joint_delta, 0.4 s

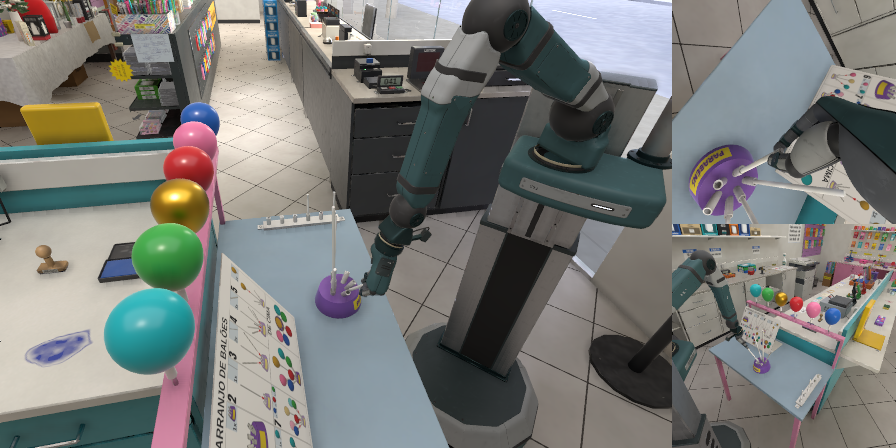R joints 35 52 118 -13 -72, 417 -288 24, -22 -55 -81, 81 35 -46, 0, tips 16 36 124, 16 55 126, 6 44 68. Torso joints 829. Base. Camera 978 -18 673, -67 -43 -60, -55 83 3

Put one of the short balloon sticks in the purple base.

R505502531415546500t501505498i501495499m500500501 B500500500
